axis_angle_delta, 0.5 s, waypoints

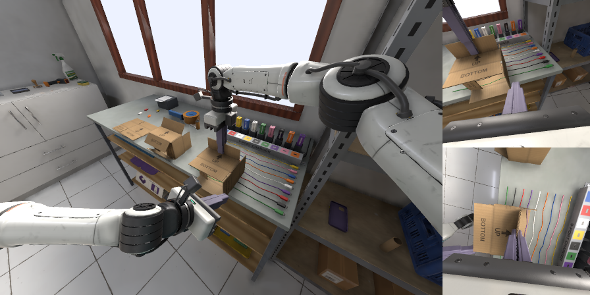R 598 -66 123, 0 -1 -100, 76 -65 1, 2. L 420 -49 67, 53 -60 -60, -75 -66 0, 0. Base. Head -7 38. Camera 155 -10 479, 78 -9 -61, -12 -99 0

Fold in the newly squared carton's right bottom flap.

right position: -0.1 0.0 -0.8; rotation: 0.97 0.04 0.23 0.5; gripper: 0.0
left position: 5.8 0.9 -0.3; rotation: -0.18 0.80 -0.57 0.2
base: 0.0 0.0 0.0
